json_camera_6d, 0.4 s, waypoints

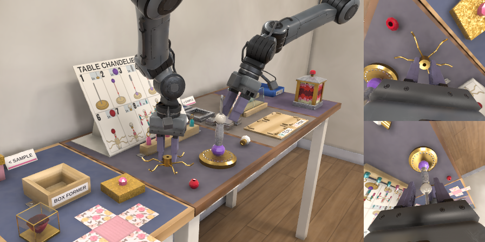R 142 -21 1043, -42 89 16, 37 33 -87, 48. L -40 99 989, -3 94 34, -99 -9 15, 27. Base. Camera 483, 3 -94 -34
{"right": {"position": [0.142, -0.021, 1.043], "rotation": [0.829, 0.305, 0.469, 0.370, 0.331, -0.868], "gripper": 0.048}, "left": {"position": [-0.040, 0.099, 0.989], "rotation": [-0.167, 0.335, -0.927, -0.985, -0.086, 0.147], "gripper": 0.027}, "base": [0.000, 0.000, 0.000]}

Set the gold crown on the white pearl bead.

{"right": {"position": [0.216, -0.015, 1.152], "rotation": [0.582, 0.243, 0.776, 0.736, 0.248, -0.630], "gripper": 0.048}, "left": {"position": [0.027, -0.043, 0.972], "rotation": [-0.141, 0.335, -0.932, -0.990, -0.075, 0.123], "gripper": 0.017}, "base": [0.000, 0.000, 0.000]}
